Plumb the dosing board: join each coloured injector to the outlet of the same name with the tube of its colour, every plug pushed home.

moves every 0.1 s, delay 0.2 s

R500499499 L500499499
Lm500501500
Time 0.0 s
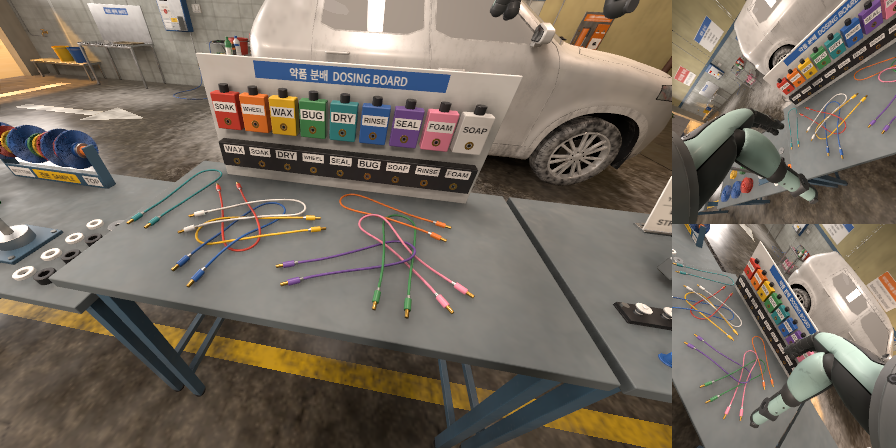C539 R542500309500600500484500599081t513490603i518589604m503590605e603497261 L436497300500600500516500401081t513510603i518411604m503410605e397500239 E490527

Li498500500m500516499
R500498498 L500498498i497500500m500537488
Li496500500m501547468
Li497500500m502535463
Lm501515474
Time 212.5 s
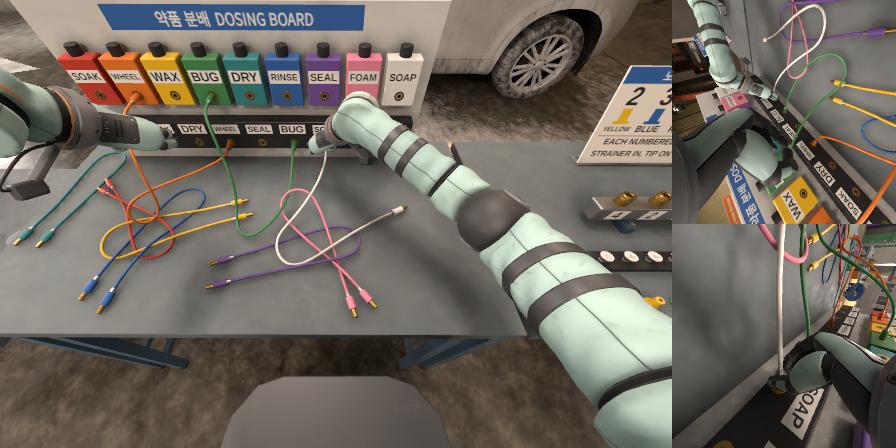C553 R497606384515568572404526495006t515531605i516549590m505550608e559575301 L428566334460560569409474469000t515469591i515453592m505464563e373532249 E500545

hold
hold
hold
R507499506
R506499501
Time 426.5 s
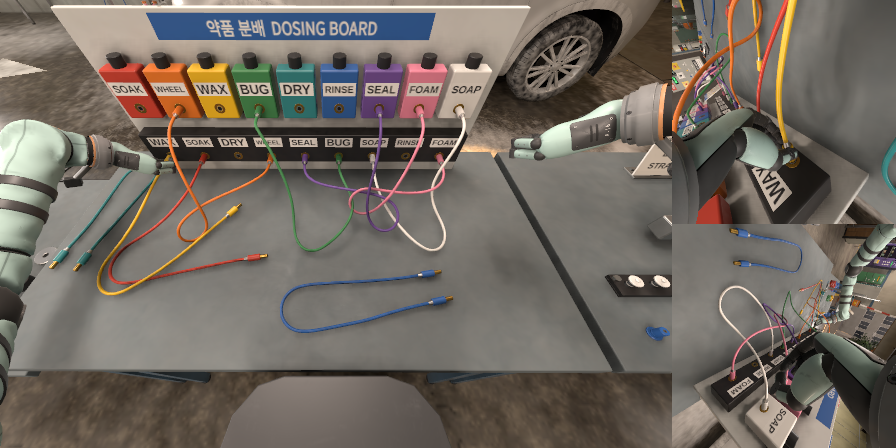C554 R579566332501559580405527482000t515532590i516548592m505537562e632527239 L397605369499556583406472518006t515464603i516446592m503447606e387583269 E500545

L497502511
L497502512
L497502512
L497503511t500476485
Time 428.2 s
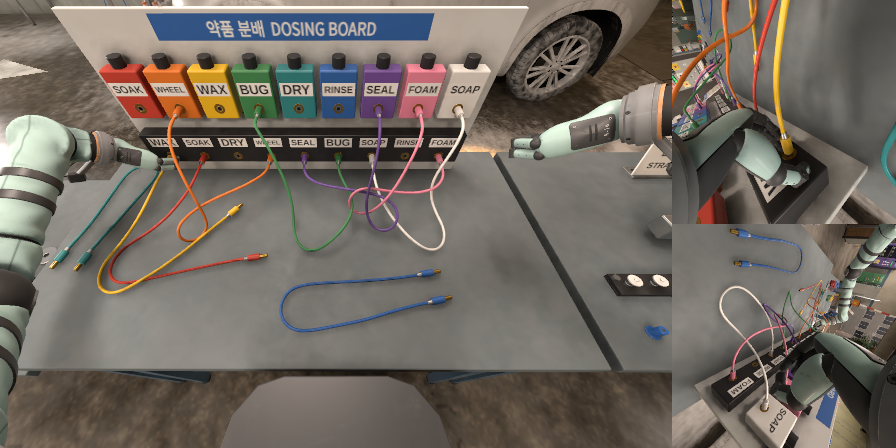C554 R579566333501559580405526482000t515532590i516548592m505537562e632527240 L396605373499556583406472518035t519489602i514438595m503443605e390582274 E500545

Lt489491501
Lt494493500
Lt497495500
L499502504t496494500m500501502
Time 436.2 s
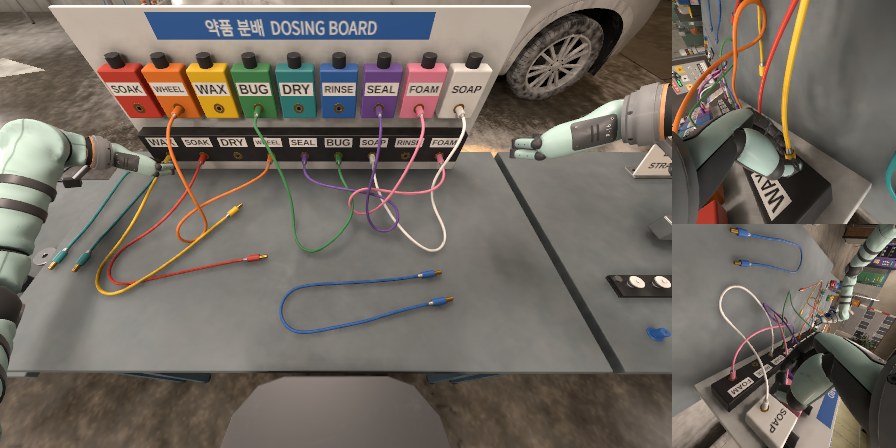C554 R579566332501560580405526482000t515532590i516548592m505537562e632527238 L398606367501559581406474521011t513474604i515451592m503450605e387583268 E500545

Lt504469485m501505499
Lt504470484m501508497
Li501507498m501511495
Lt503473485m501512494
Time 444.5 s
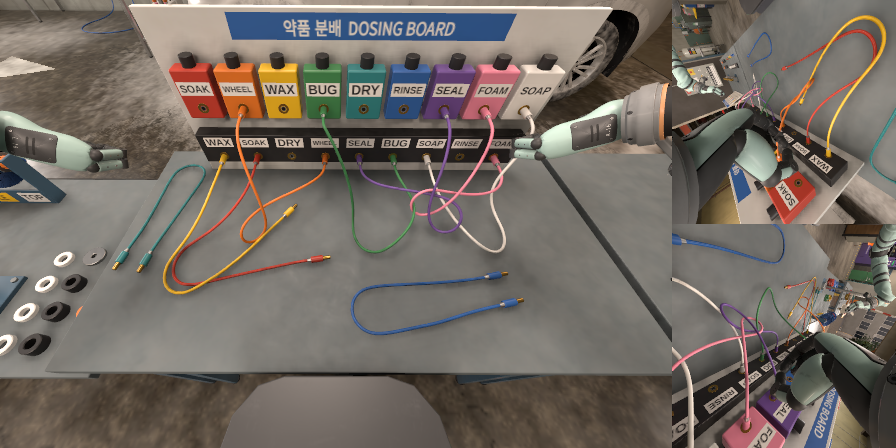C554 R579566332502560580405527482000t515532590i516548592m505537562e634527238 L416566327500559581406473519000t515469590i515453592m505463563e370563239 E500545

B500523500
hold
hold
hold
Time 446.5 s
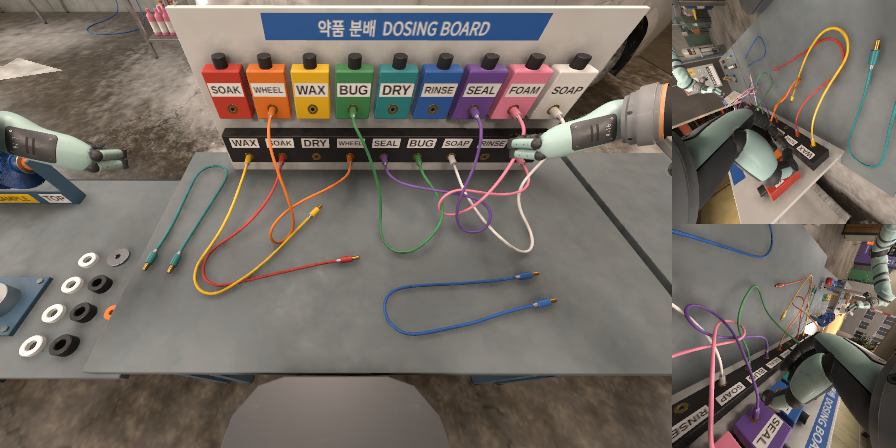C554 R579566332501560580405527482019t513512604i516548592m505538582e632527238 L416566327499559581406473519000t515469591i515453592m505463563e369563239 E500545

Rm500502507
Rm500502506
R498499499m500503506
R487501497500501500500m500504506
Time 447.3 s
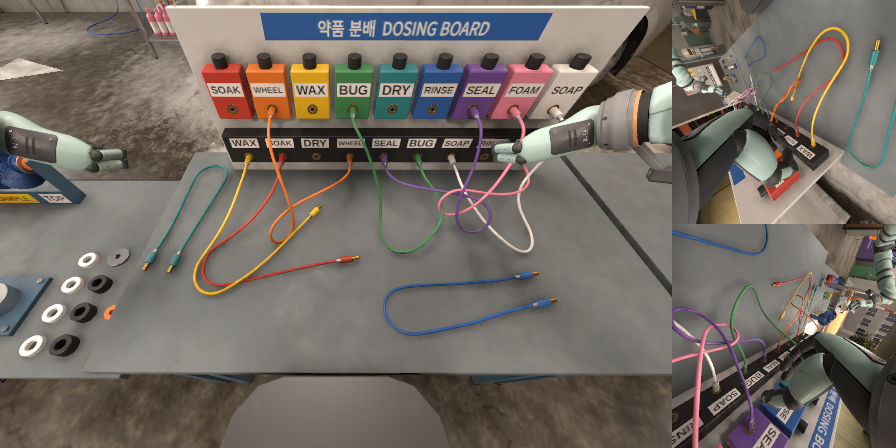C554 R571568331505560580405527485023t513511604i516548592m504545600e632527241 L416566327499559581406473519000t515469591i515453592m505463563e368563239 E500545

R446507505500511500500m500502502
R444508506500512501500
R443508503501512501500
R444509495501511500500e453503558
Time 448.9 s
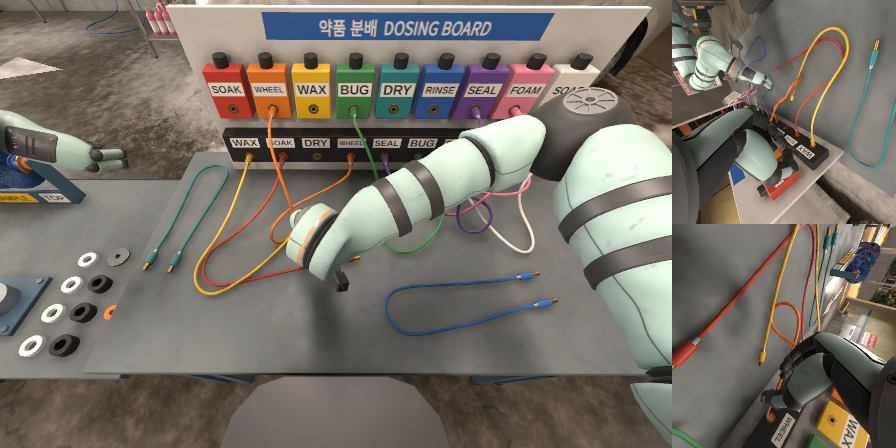C554 R496604323544559567410527535025t513511604i516548592m504549605e565543303 L416566327499559581406473519000t515469591i515453592m505463563e369563239 E500545

R478510526
R483503520
R490500514
R496499507
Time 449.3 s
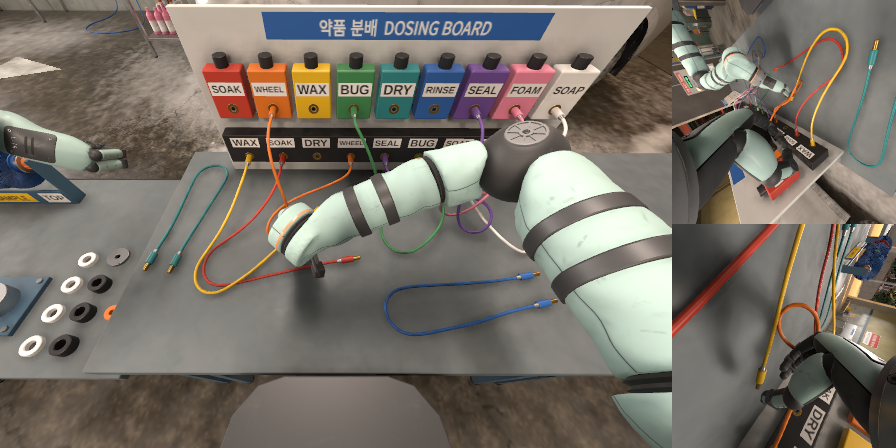C554 R487614334545559567411527536025t513511604i516548592m504549605e557552303 L416566327499559581406473519000t515469591i515453592m505463563e369563238 E500545

hold
hold
hold
R503502502500502500500
R505506504500504500500
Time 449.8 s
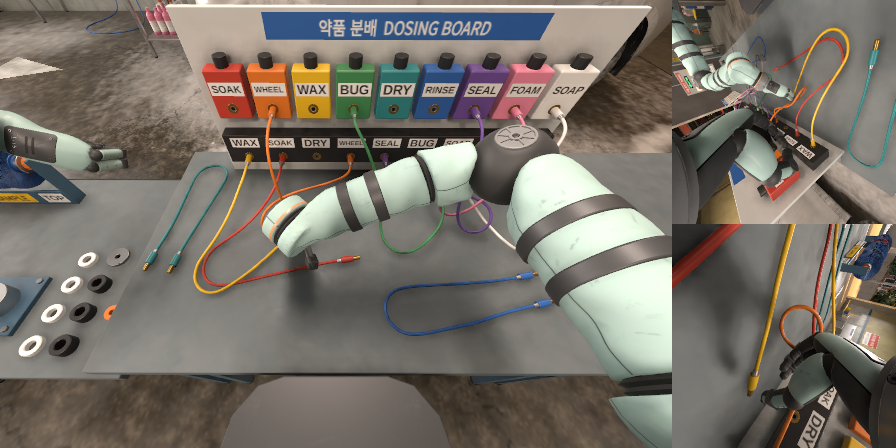C554 R485614337544559567410527535025t513511604i516548592m504549605e555553303 L416566327499559581406473519000t515469591i515453592m505463563e369563238 E500545

R506510505500506500500
R507512506500507500500
R506512505500506500500
R504511504
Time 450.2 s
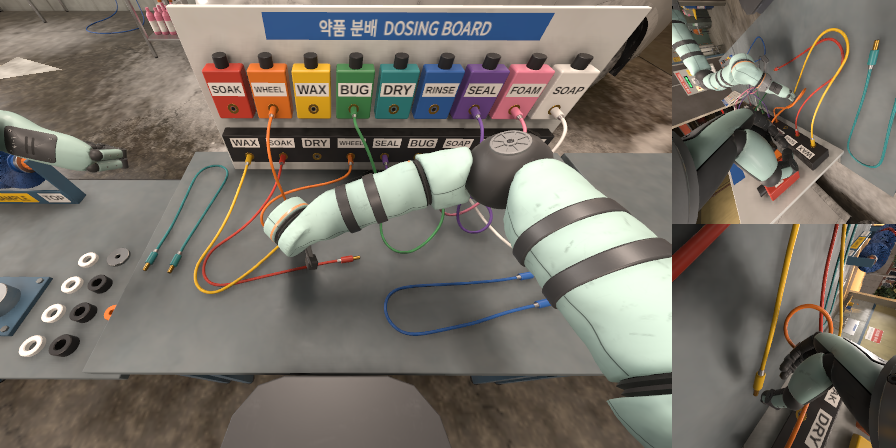C554 R486617339548559565412527540025t513511604i516548592m504549605e554555303 L416566327499559581406473519000t515469591i515453592m505463563e369563239 E500545

R503507503500501500500
R503504501
hold
hold
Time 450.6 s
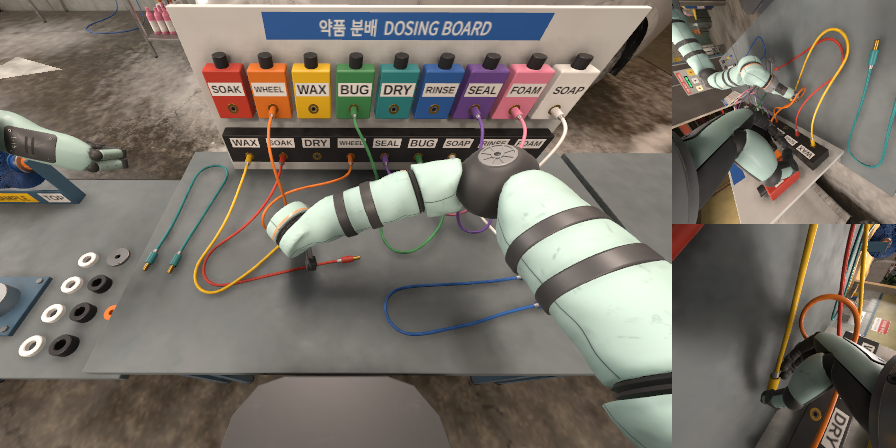C554 R488622341551559562415527545025t513511604i516548592m504549605e553559302 L416566327499559581406473519000t515469591i515453592m505463563e369563238 E500545

R501499499
hold
hold
Rt500512500
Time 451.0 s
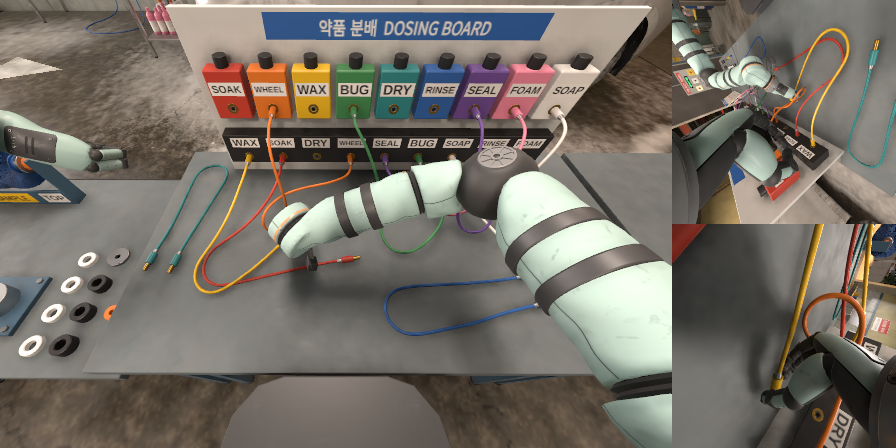C554 R488623341551559562415527545025t513511604i516548592m504549605e553559302 L416566327499559581406473519000t515469591i515453592m505463563e369563238 E500545

Rt500524499
Rt502529495
Rt504528493
Rt505531487
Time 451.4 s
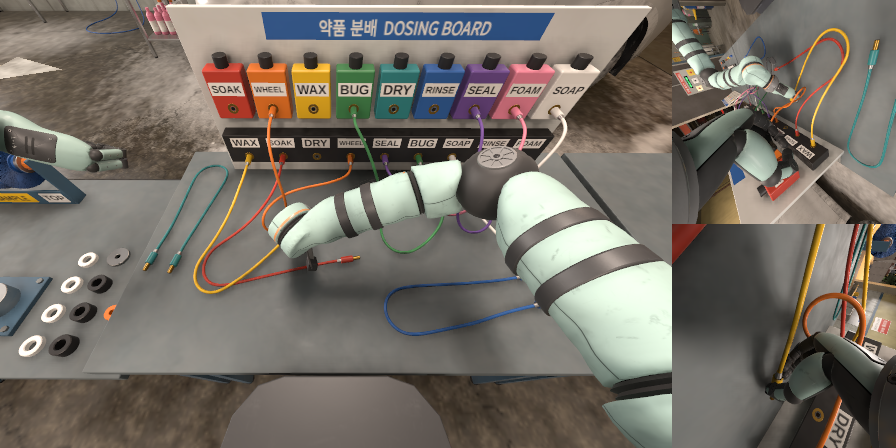C554 R488623341551559562415527545015t513521605i516548592m504549605e553559302 L416566327499559581406473519000t515469591i515453592m505463563e369563239 E500545

Rt506534482m500497499
Rt505532481i500496499m500494498
Rt505530482m500490496
Ri501493498m501489496
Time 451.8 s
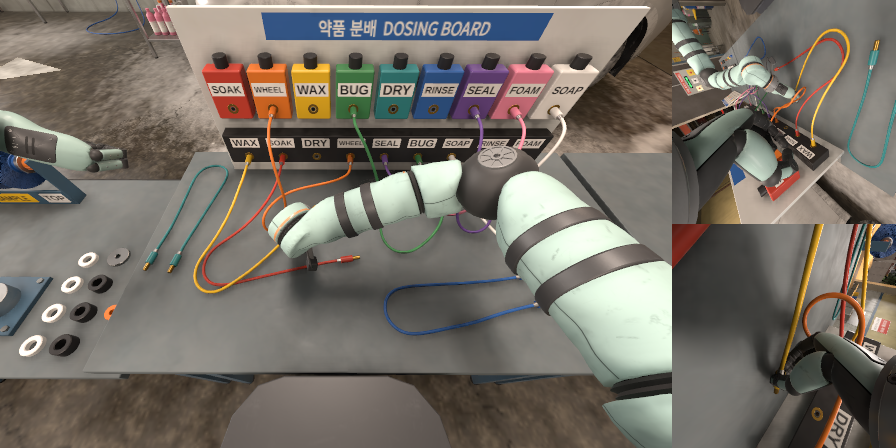C554 R488623341551559562415527545006t514534604i515553593m503553607e553559303 L416566327499559581406473519000t515469591i515453592m505463563e369563239 E500545

Rt504528483
hold
hold
R504490493500499500500
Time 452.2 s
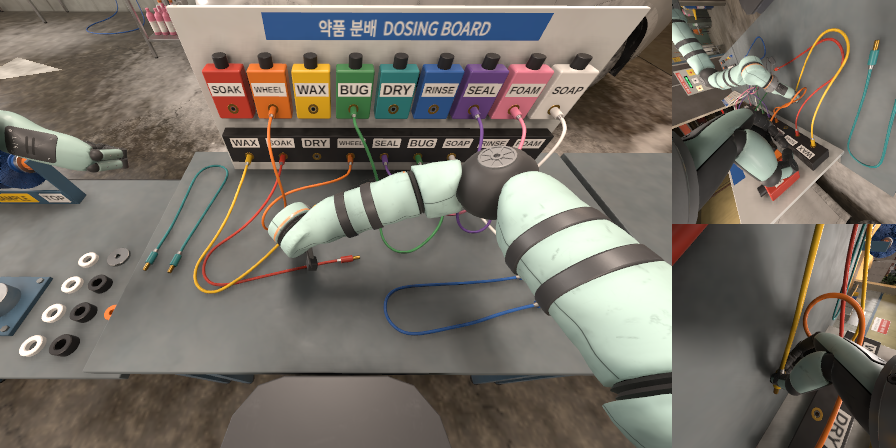C554 R488623341551559562415527545006t514535603i515553593m503553606e553559303 L416566327499559581406473519000t515469591i515453592m505463563e369563239 E500545

R509479485500497500500
R517475472500493500500e523479503
R523474461500490501500e530477502
R522465463500489500500
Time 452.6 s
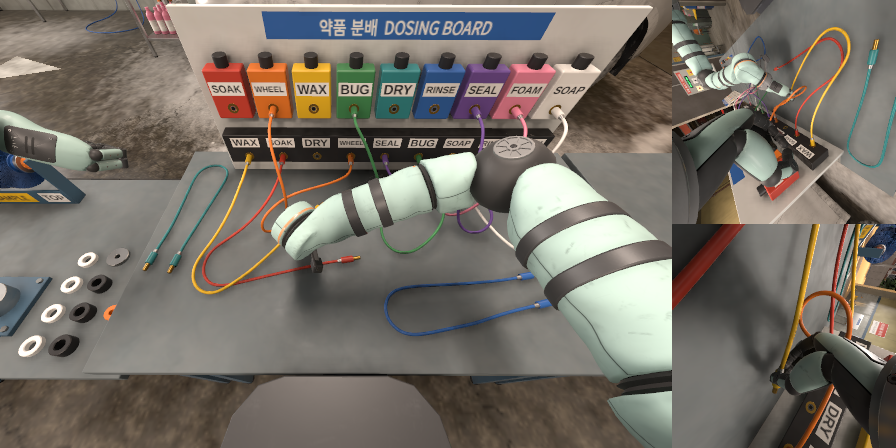C554 R490619338550559563414527543006t515535603i515554593m503553607e557556303 L416566327499559581406473519000t515469591i515453592m505463563e369563238 E500545

R517455473500489500500
R510448486500489500500
R504446497499489499500
R498447509499488499500
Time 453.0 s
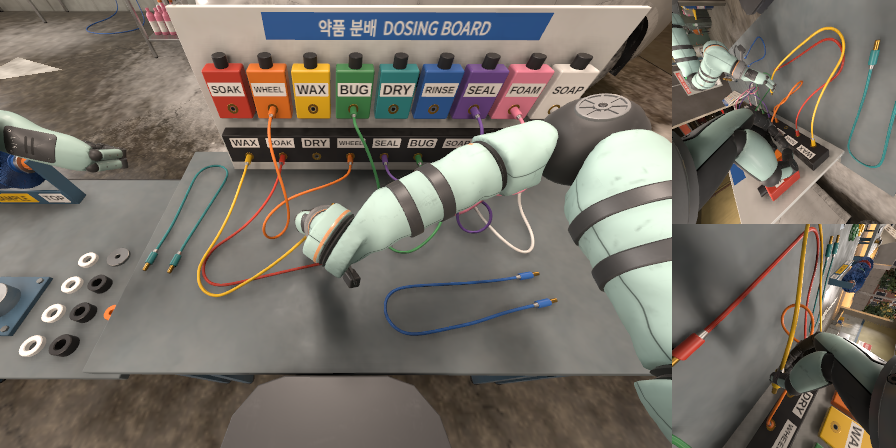C554 R498602323537560571407526526005t515535603i515554593m503553607e569545303 L416566327499559581406473519000t515469591i515453592m505463563e369563239 E500545

R494450520500488500500
R491457531501488501500
R489466539501488500500
R489477545500488500500
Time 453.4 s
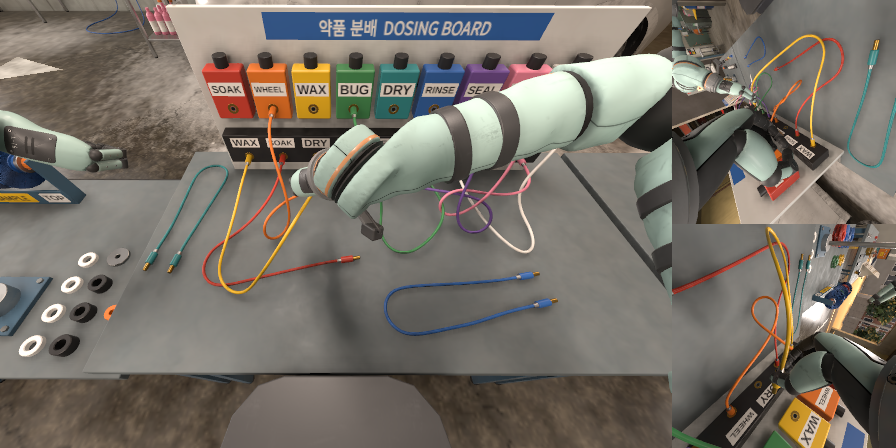C554 R496580330524560576404527509005t516536603i515554593m503553607e578530299 L416566327499559581406473519000t515469591i515453592m505463563e369563239 E500545

R490487548500489501500
R495500543501490501500e494510504
R500509535501492500500e496514504
R502508525501496500500e495514504
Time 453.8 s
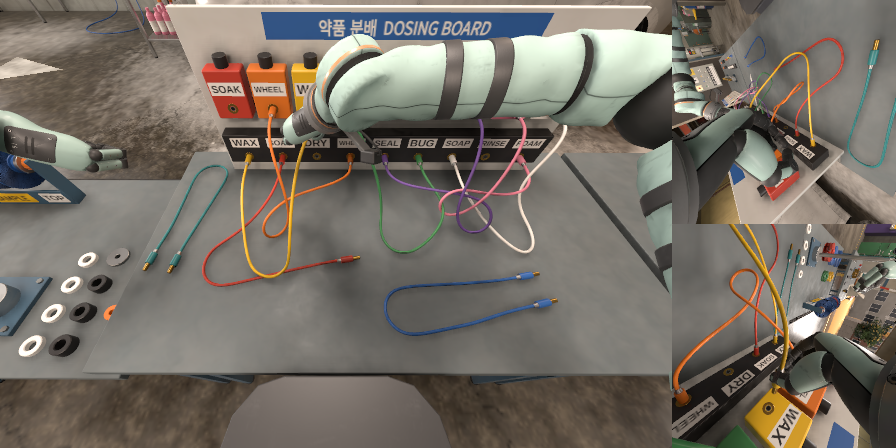C554 R491572347512560579404527494005t516536603i515554593m503553607e579530299 L416566327499559581406473519000t515469591i515453592m505463563e369563238 E500545

R502504517e494509503
R501501508
R501500501
hold
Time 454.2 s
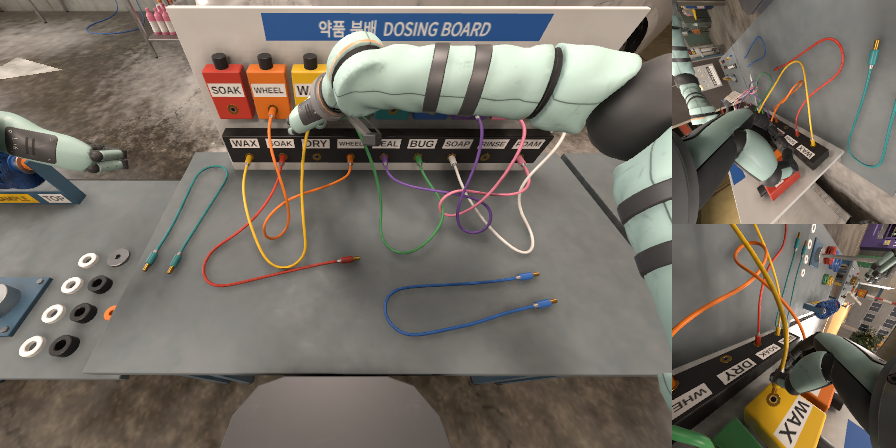C554 R491575361506560580405527487005t516536603i515554593m503553607e577534300 L416566327499559581406473519000t515469591i515453592m505463563e369563238 E500545

hold
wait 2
R503498502502495500500
R506496505503492500500
R505497505502494500500
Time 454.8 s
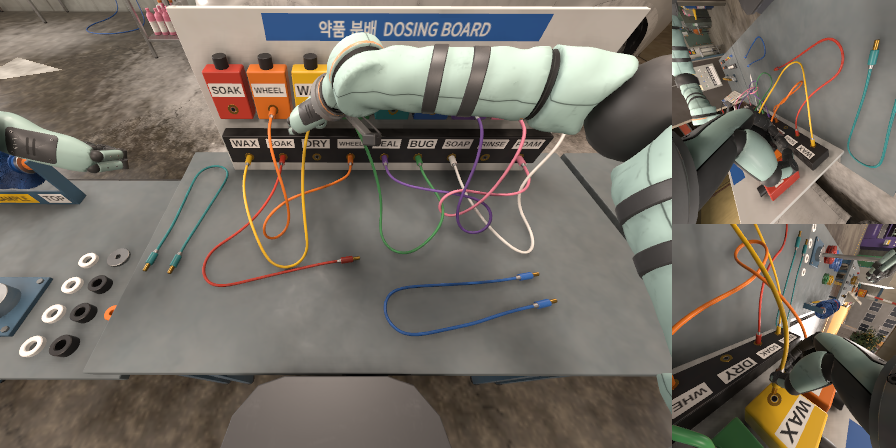C554 R491575361506560580405527487005t516536603i515554593m503553607e576534301 L416566327499559581406473519000t515469591i515453592m505463563e369563238 E500545

R503498503
R501498503
R500498503
R501498503
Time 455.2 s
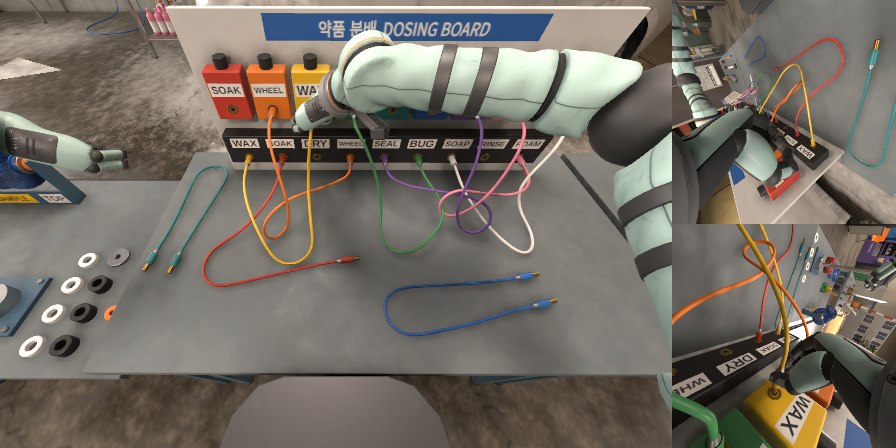C554 R492575363500557582406528480005t516536603i515554593m503553606e578536300 L416566327499559581406473519000t515469591i515453592m505463563e369563238 E500545

R502498503
hold
hold
hold
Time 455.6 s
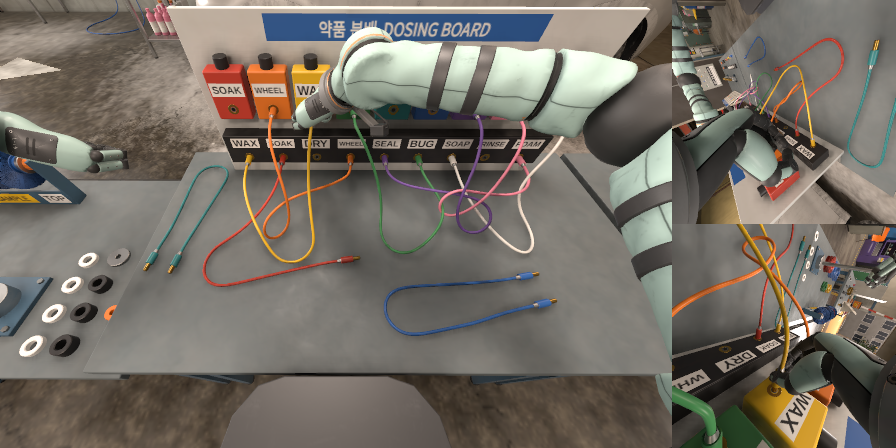C554 R492575365500557582406528480005t516536603i515554593m503553606e578536301 L416566327499559581406473519000t515469591i515453592m505463563e369563239 E500545

R501500503
R502500505
R502499506
R503500508
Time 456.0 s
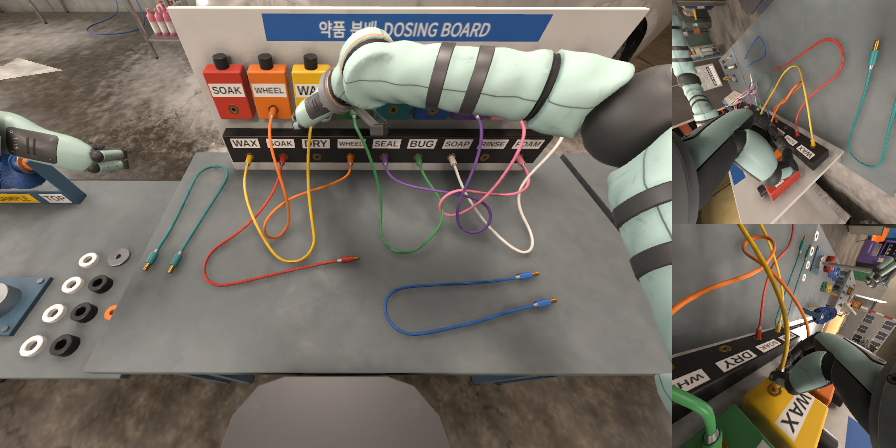C554 R492575366500557582406528480005t517536603i515554593m503552606e577536301 L416566327499559581406473519000t515469591i515453592m505463563e369563239 E500545

R503501507
R504500508t501526484
R505501510t500526484
R505502511t499526484
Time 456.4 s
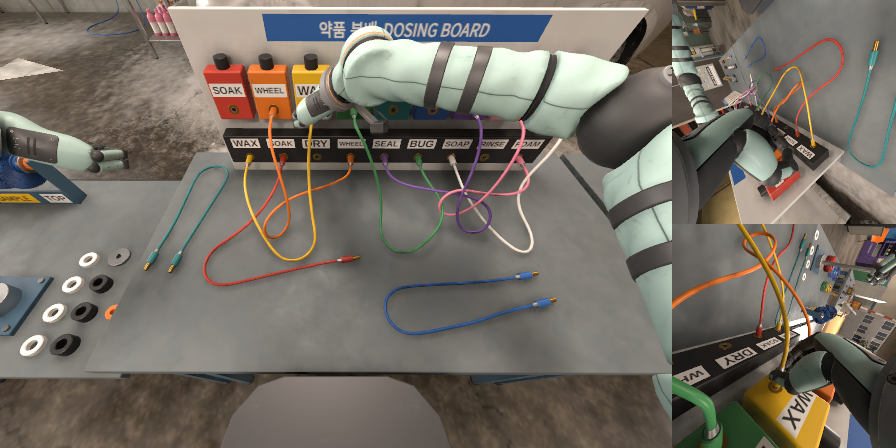C554 R492575368499557582406528480004t517537603i515555593m503552606e577537302 L416566327499559581406473519000t515469591i515453592m505463563e369563240 E500545

R506503513t497527484i500493499
R506503514t496527483
R505502511t496527483
hold
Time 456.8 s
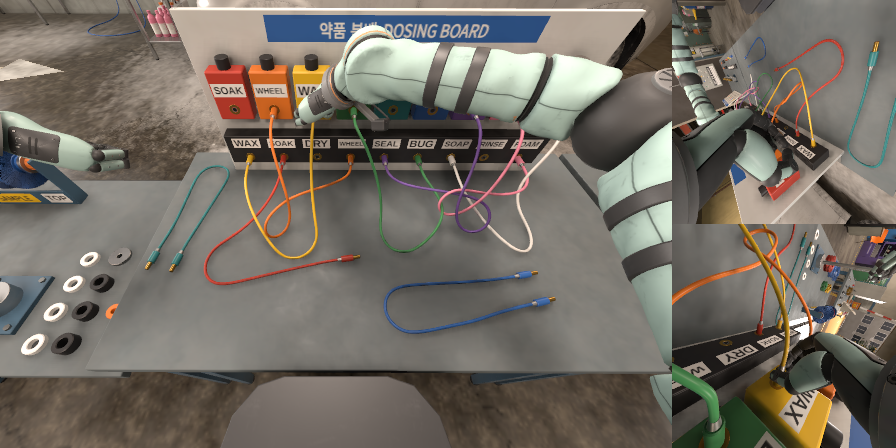C553 R493575370499557582406527479005t517537602i515556592m503553606e576538303 L416566328499559581406473519000t515469591i515453592m505463563e369563241 E500545

hold
hold
R504502506
R503501503
R502501500
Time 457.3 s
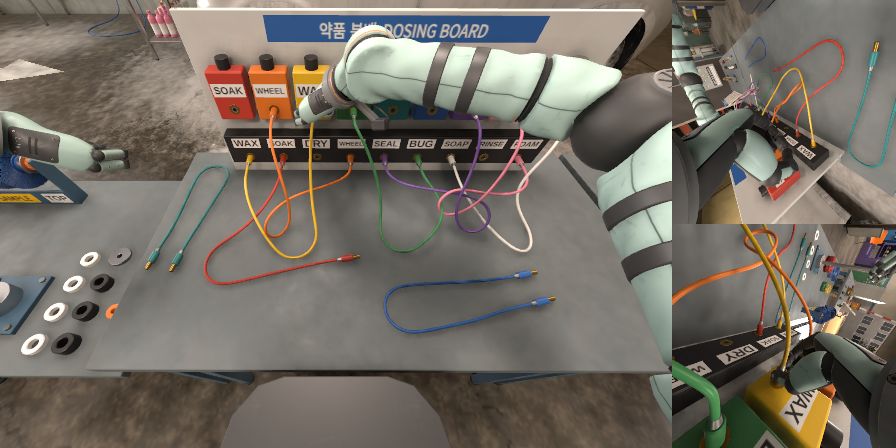C553 R493575370498557582406527479005t516538602i515557592m503554607e576538303 L416566328499559581406473519000t515469591i515453592m505463563e369563241 E500545

R502500497
Rt501525484
R502499498
Ri501492499
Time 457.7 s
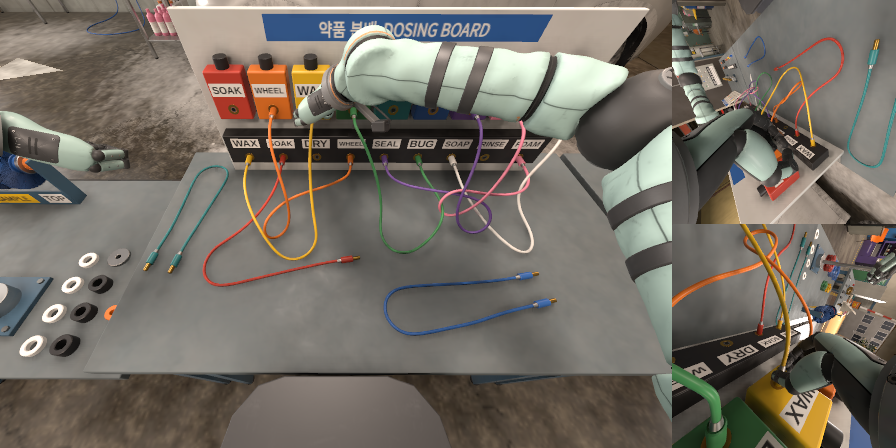C554 R493575368499557582406527480005t515538602i514556593m502555607e577537301 L416567327499559581406473519000t515469591i515453592m505463563e369563239 E500545

Rt500526484i501493499
Rt498510494i500499500m500499500
Rt496480501
Rt498479501i500499500m500499500
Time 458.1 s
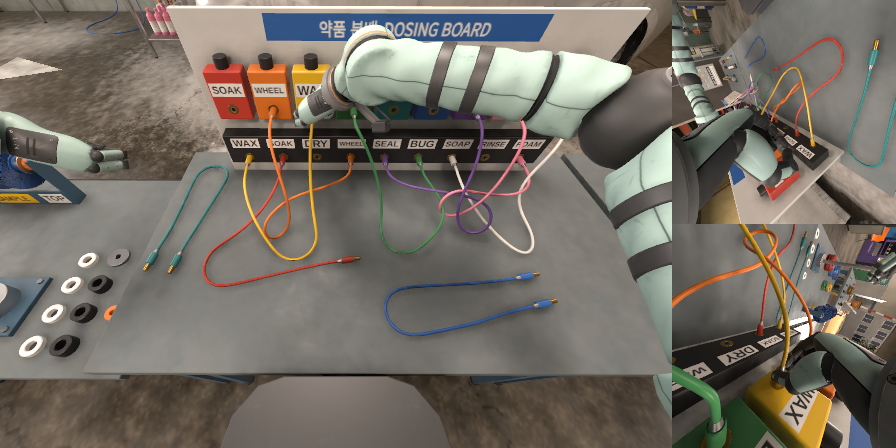C554 R493575368499557582406528480005t515538602i514556594m502555607e577537301 L416566327499559581406473519000t515469591i515453592m505463563e369563238 E500545

Rt501477500
Rt501487500
Rt501494500
Rt500500501
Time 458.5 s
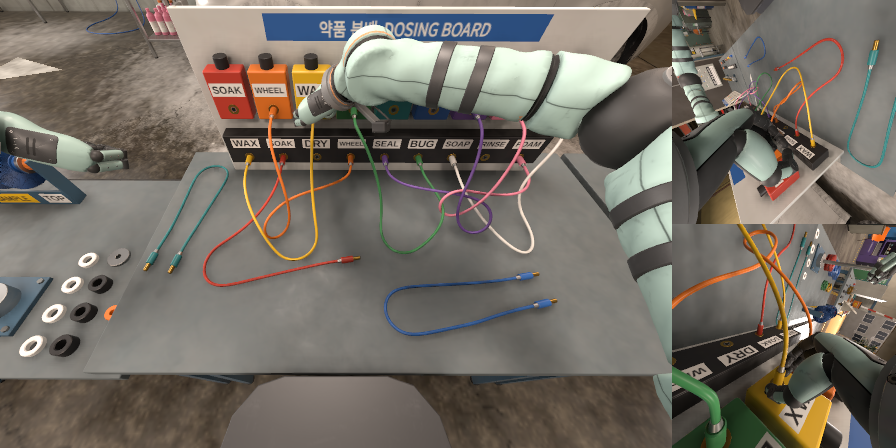C554 R493575368500557582406528480026t514517603i514557594m502555608e577537301 L416566327499559581406473519000t515469591i515453592m505463563e369563239 E500545

Rt500502501
hold
Rt500502500
hold
hold
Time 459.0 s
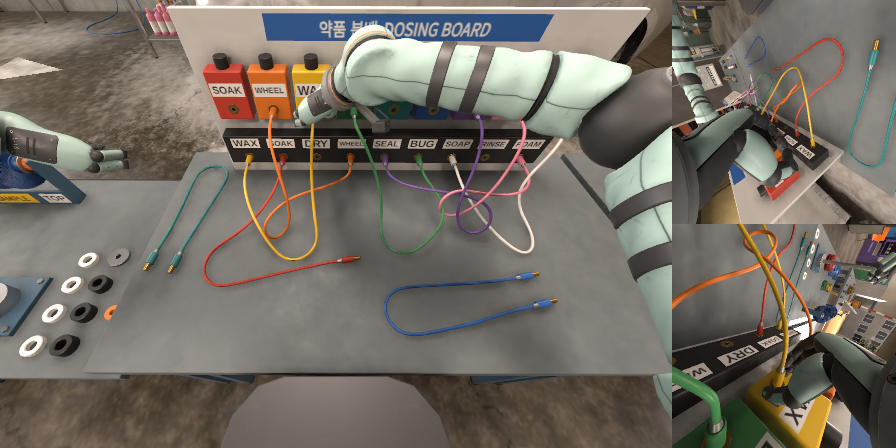C554 R493575368500557582406528480028t514516604i514557594m502556608e577537301 L416566327499559581406473519000t515469591i515453592m505463563e369563239 E500545

R502490493t498488498i500497498m503481478
R502481485t498486495m503481455
R502478471m503486459
R501480459t499497494
R500485454t500502493e512482492
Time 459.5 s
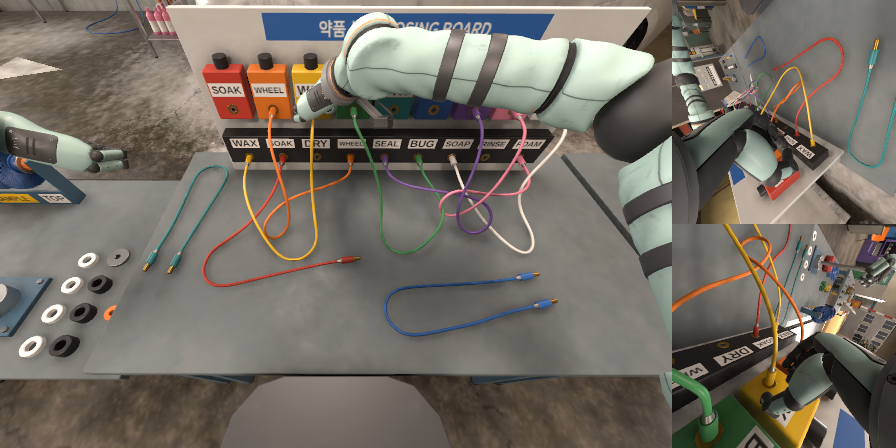C554 R493570363500557582406528480026t513506601i514554592m505535574e579534300 L416566327499559581406473519000t515469591i515453592m505463563e369563238 E500545

R500490452t500504493e511483492
R501494455t500504495e508486493
R501496459t500504497
R501496466t500505499
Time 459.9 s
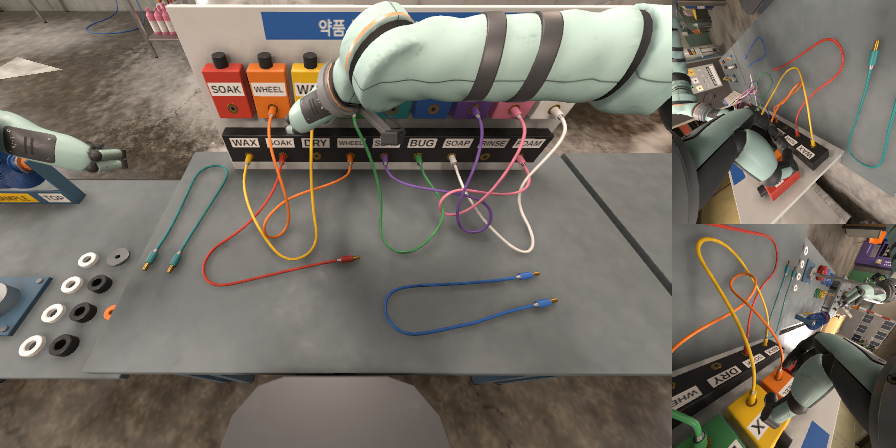C554 R493564344500557582406528481025t513507593i515554592m505537563e584526296 L416566327499559581406473519000t515469591i515453592m505463563e369563238 E500545

R501497475
R501498486t501505500
Rt501505500
Rt501505500
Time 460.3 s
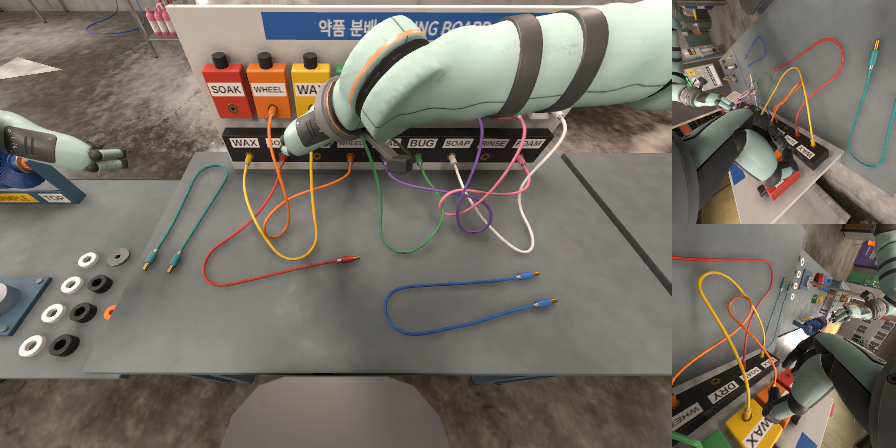C554 R493563331500557582406528480020t513513591i515554592m505537563e586522294 L416566327499559581406473519000t515469591i515453592m505463563e369563239 E500545

Rt501506500
Rt501506500
Rt501505500 B500502500
Rt500505499 B500511500
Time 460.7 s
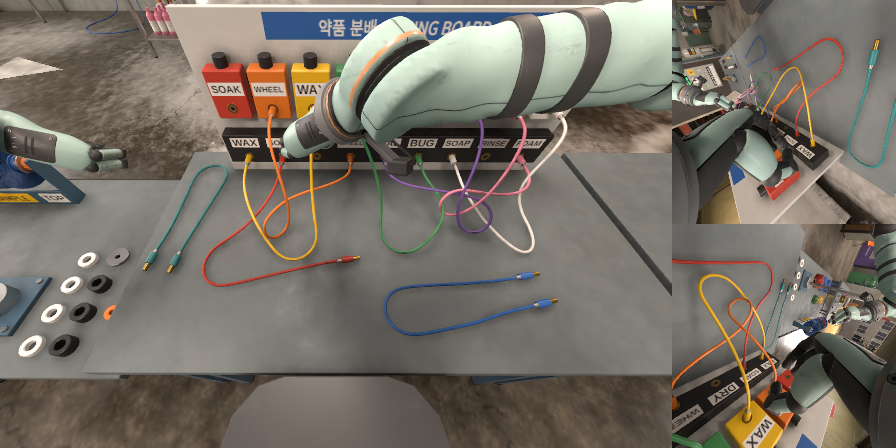C554 R493563331500557582406528480014t514518591i515554592m505537563e586522294 L416566327499559581406473519000t515469591i515453592m505463563e369563238 E500545

Rt500504499 B500526500
B500538500
Rt500503500 B500543500
B500539500
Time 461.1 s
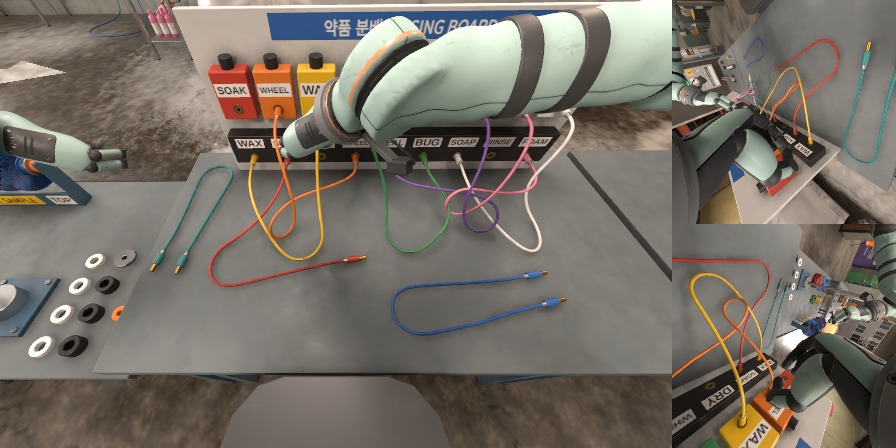C554 R492563331499557582406527480008t514525590i515554592m505537563e585522294 L415565327499559581406472519000t515469591i515453592m505463563e368563238 E500545

Rt500502500 B500527500
Rt500502500
Rt500502500
R510498499t500502500
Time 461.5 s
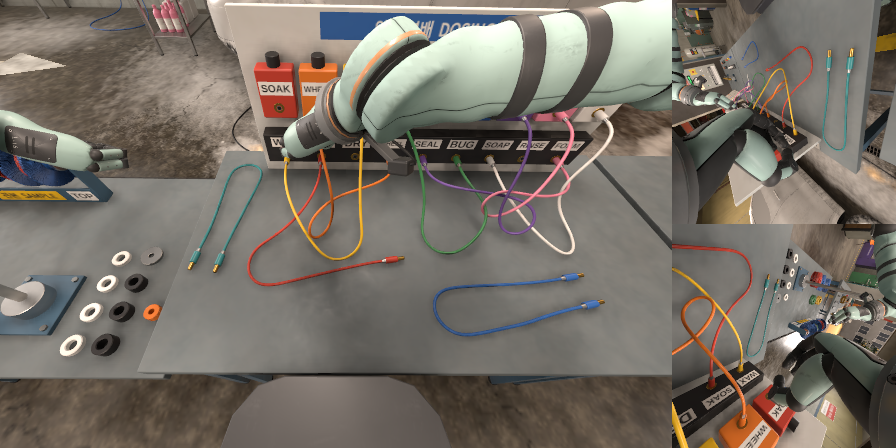C554 R494563331500557582406529480005t515528591i515554592m505537563e591522294 L418567327500559581405474519000t515469591i515453592m505463563e374563239 E500545

Rt500503500
Rt500499499i500498499
Rt501506496i502491496m500500498
Rt500501500i500497500m500500499
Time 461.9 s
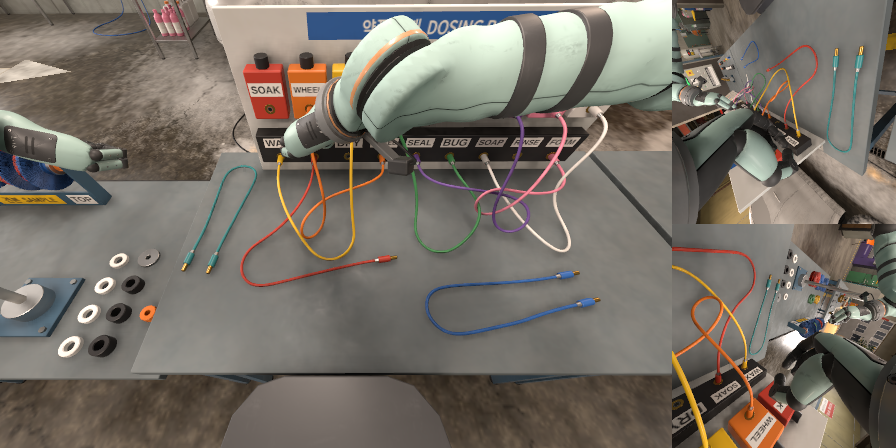C554 R492563331499557582406527480003t515530591i515554592m505537563e585522294 L416566327499559581406472519000t515469591i515453592m505463563e367563239 E500545

Ri500496501
Rt501504498i501495498
Rt500498501i500500501
R501500498t500502499i500497499
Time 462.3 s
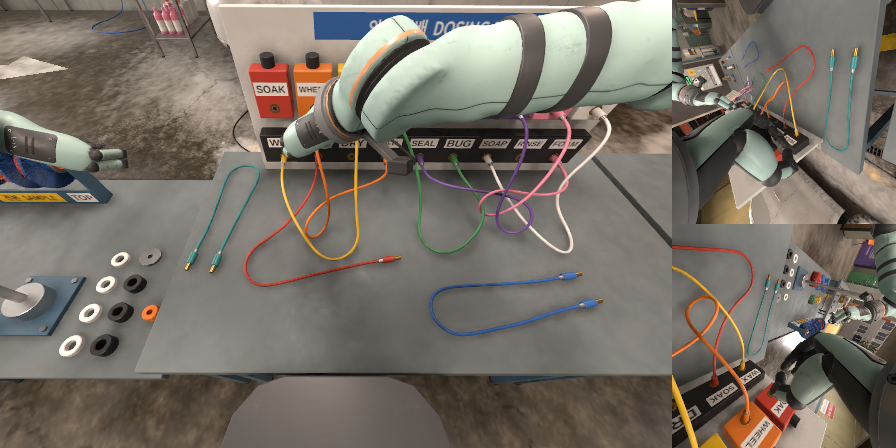C554 R493563331500557582406528480000t515532590i515549591m505536562e587522294 L416566327499559581406473519000t515469591i515453592m505463563e369563238 E500545

R503504495500501500500t499497502i499502502m500500501
R508509492500504500500t500499501i500501501
R512514488500511500500
R514516486500517500500
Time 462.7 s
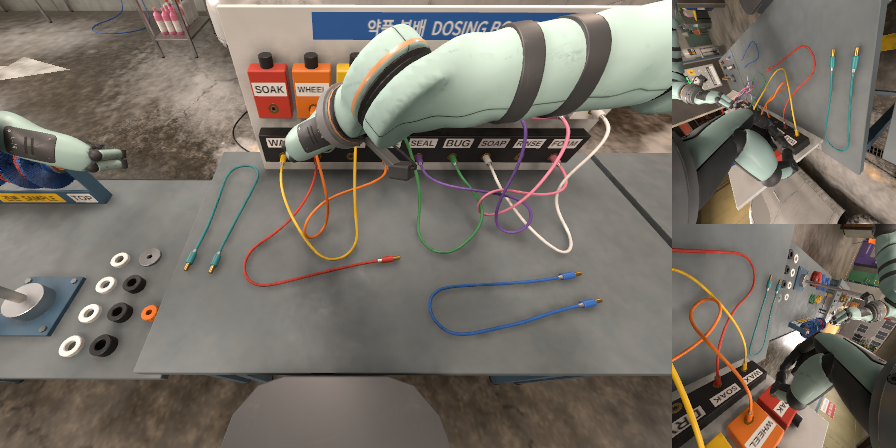C554 R494565330501557582406528482000t515532590i515547591m505536562e587522294 L416566327499559581406473519000t515469591i515453592m505463563e369563238 E500545

R514517486500519500500
R514517486499520500500
R514518486499520500500
R514518486500520500500
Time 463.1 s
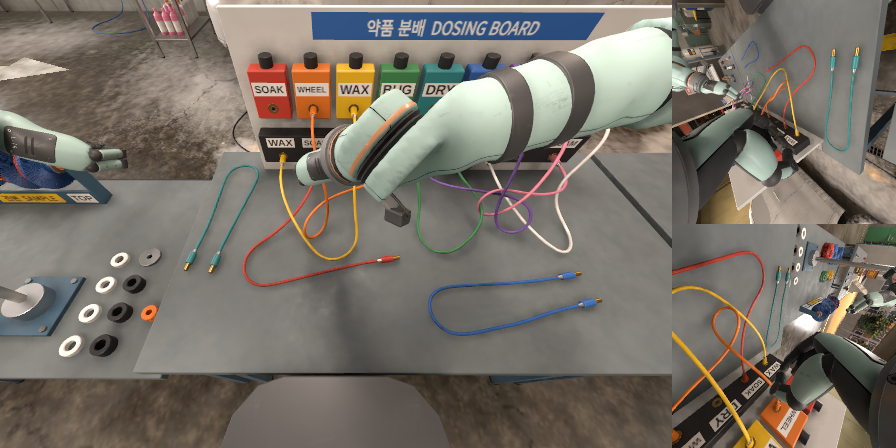C554 R500573324521557579404528506000t515532590i516548592m505536562e585523295 L416566327499559581406473519000t515469591i515453592m505463563e369563239 E500545

R514518486500520500500
R514517487499520500500
R514518487499521501500
R514519487500521501500
